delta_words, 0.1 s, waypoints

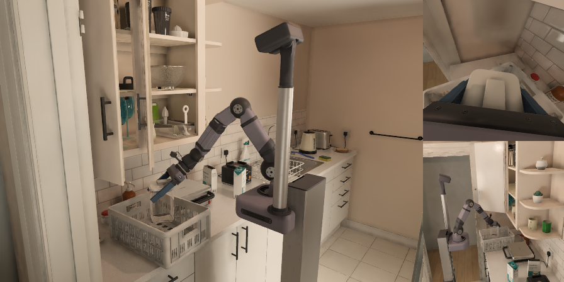R -272 532 1286, -75 62 -24, -31 -1 95, 108. Camera 782, 0 21 98, 100 0 0

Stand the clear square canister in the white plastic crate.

R down 21 cw 1 close 10
